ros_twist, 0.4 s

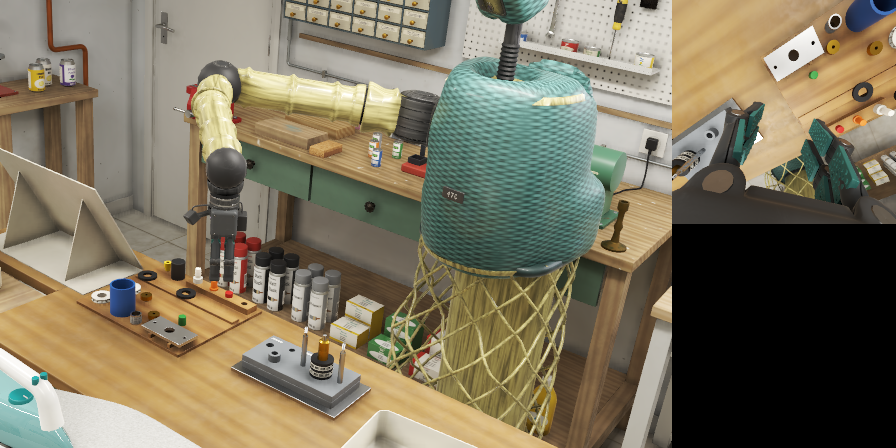R 725 -229 182, 0 0 -100, -66 -75 0, 61. Camera 1878 1053 1042, -70 -59 -39, -67 74 9

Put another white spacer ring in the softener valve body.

twist: {linear: {x: 0.023, y: -0.234, z: 0.000}, angular: {x: 0.00, y: 0.01, z: 0.56}}
gripper: {position: 0.061}
